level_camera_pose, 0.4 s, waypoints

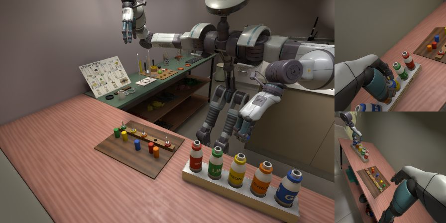R -229 161 1161, 0 100 0, -11 0 -99, 119, tips 21 -14 152, 30 130 154, 6 130 155. L 283 430 519, 0 100 0, 79 0 62, 26, tips 21 -35 153, 34 -82 155, 9 -82 154. Base. Camera 677, -2 52 85, 100 4 0
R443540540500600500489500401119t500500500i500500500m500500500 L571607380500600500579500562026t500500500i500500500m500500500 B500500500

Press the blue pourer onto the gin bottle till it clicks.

L588601362500600500570500571011t501489498i500505499m500504499
